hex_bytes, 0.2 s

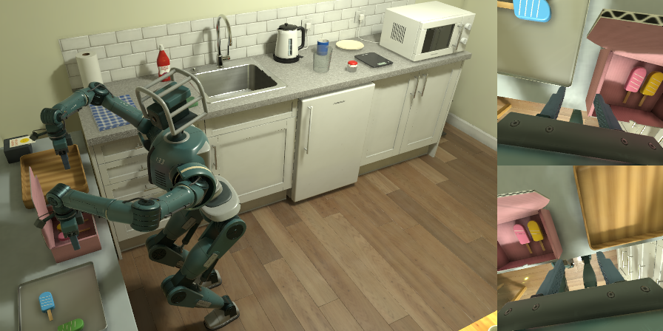R -739 974 1370, 0 100 0, -43 0 91, 59. L -607 1062 1022, -2 100 2, -42 -3 91, 53. Base. Camera 2000, 0 59 81, 100 0 0

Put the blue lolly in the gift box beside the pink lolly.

8008008008008008007597A35BD80581B7FD7CA852800800800
